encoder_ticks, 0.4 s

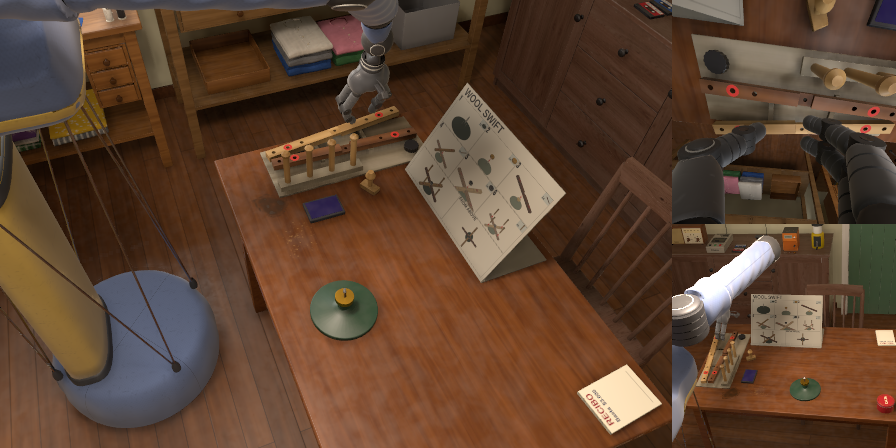R joints 90 14 -127 82 -41 11 -26, 815 24 910, -2 23 -97, -99 -10 0, 46, tips 0 -35 176, 15 34 178, -15 33 178. Torso joints 928. Base. Camera 338 -1143 1917, 21 61 -77, 95 -32 1
3073,2213,604,2977,1576,2169,1757,46,0,-35,176,15,34,178,-15,33,178,928,0,0,2048

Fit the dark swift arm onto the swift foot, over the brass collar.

3068,2202,617,2956,1538,2188,1544,47,0,-35,176,15,34,178,-15,33,178,929,0,0,2048
